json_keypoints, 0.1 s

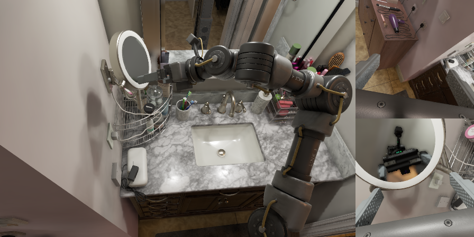R 370 -660 1520, 80 -27 -54, -58 -56 -59, 110. L 363 332 1465, 64 -59 -49, -50 -81 31, 110. Camera 356 -212 1987, -8 -55 -83, -100 7 5
{"right": {"points": [273.7, -627.3, 1584.2, 407.5, -623.4, 1557.9, 331.5, -696.1, 1481.5]}, "left": {"points": [286.0, 402.6, 1524.5, 330.5, 279.6, 1485.4, 395.4, 384.7, 1444.8]}}

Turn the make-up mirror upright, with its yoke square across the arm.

{"right": {"points": [299.2, -635.1, 1577.5, 433.1, -631.4, 1551.4, 357.1, -704.1, 1475.0]}, "left": {"points": [287.0, 401.8, 1524.4, 331.5, 278.9, 1485.3, 396.4, 384.0, 1444.7]}}
